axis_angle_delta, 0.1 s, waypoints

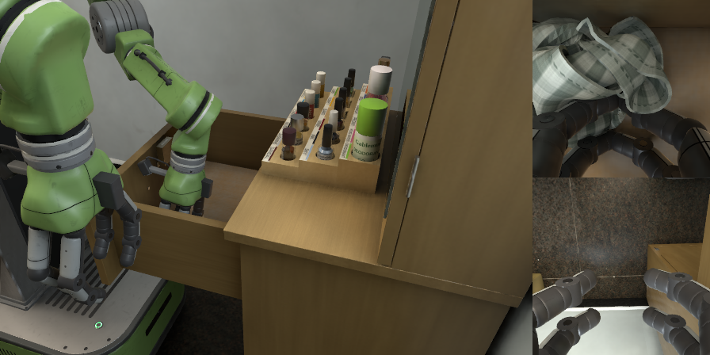R 452 -361 212, 0 0 -100, 0 100 0, 37, tips 19 -27 147, 18 27 147, -18 26 147, -18 -27 146. L 393 -101 16, -14 -17 -98, -2 99 -17, 0, tips 18 4 147, 18 -9 147, -18 -9 147, -18 -2 143. Base. Camera 725 -613 564, -24 78 -57, 95 30 1

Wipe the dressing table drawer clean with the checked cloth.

right position: 0.0 0.0 0.0; rotation: -0.11 0.18 0.98 0.9; gripper: 3.8; thumb: 0.0 0.0 0.0; index: 0.0 0.0 0.0; middle: 0.0 0.0 0.0; ring: 0.0 0.0 0.0
left position: -0.4 -0.2 -1.1; rotation: 0.30 0.95 -0.06 1.0; thumb: 0.0 -3.4 -2.4; index: 0.0 4.3 -3.4; middle: 0.0 4.5 -3.4; ring: 0.0 -3.9 -3.0
base: 0.0 0.0 0.0
